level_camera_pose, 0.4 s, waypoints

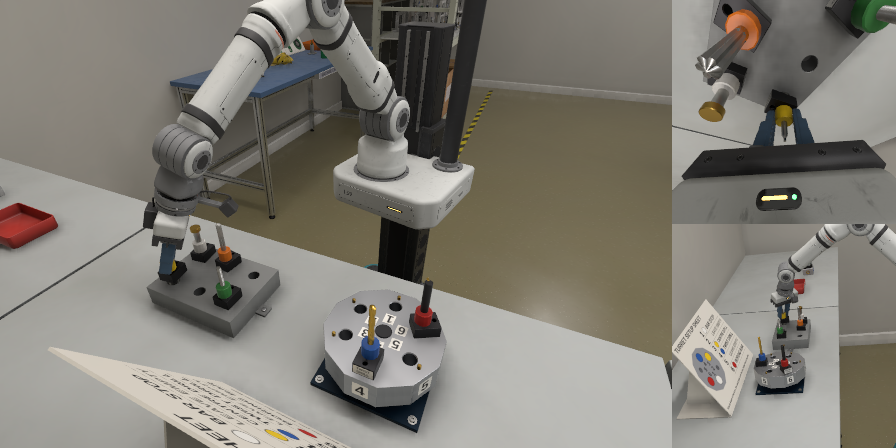R -318 438 532, -34 94 -7, 20 0 -98, 24. Camera 529, -1 56 83, 100 1 0
R420610383466594493520500402024

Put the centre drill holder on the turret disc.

R423587382466594492522500402000
